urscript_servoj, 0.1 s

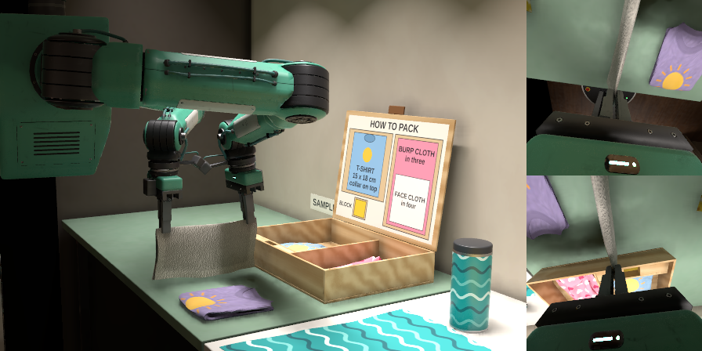R joints 86 12 -107 102 -107 74 -92, 505 43 140, 14 1 -99, -10 99 -1, 4. L joints 80 17 -109 133 68 -81 124, 293 26 140, -1 1 -100, 8 -100 -1, 6. Torso joints 730. Base. Camera -74 -1432 493, 38 91 -15, 92 -39 0
servoj([1.4950, 0.2089, -1.8618, 1.7826, -1.8634, 1.2864, -1.5990]) # right
rq_move(245) # right
servoj([1.4025, 0.3034, -1.9106, 2.3220, 1.1881, -1.4080, 2.1601]) # left
rq_move(242) # left
set_torso([0.730])
set_base([0.000, 0.000, 0.0000])

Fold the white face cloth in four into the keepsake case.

servoj([1.4996, 0.2345, -1.8644, 1.8010, -1.8637, 1.2831, -1.6123]) # right
rq_move(248) # right
servoj([1.3972, 0.2746, -1.8961, 2.3010, 1.1993, -1.4148, 2.1760]) # left
rq_move(239) # left
set_base([0.000, 0.000, -0.0006])
